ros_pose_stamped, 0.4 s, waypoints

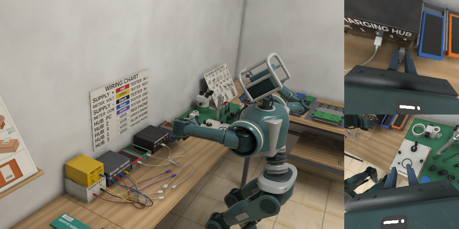R 292 -390 259, 54 39 -74, 59 -81 -1, 26. L 556 18 44, 67 0 -75, -1 -100 -1, 16. Base. Camera -373 1605 1087, 46 -78 -43, -85 -53 4
right_pose: {position: {x: 0.2919, y: -0.3902, z: 0.2588}, orientation: {x: -0.889, y: -0.287, z: -0.339, w: 0.112}}
right_gripper: {position: 0.0260}
left_pose: {position: {x: 0.5564, y: 0.0177, z: 0.0443}, orientation: {x: -0.934, y: 0.007, z: -0.356, w: 0.005}}
left_gripper: {position: 0.0158}
base: {forward: 0.0000, left: 0.0000, turn_left: 0.000}

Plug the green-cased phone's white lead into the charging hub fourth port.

right_pose: {position: {x: 0.2918, y: -0.3901, z: 0.2589}, orientation: {x: -0.889, y: -0.287, z: -0.339, w: 0.112}}
left_pose: {position: {x: 0.5634, y: 0.0168, z: 0.0415}, orientation: {x: -0.934, y: 0.009, z: -0.356, w: 0.003}}
left_gripper: {position: 0.0000}
base: {forward: 0.0000, left: 0.0001, turn_left: 0.000}
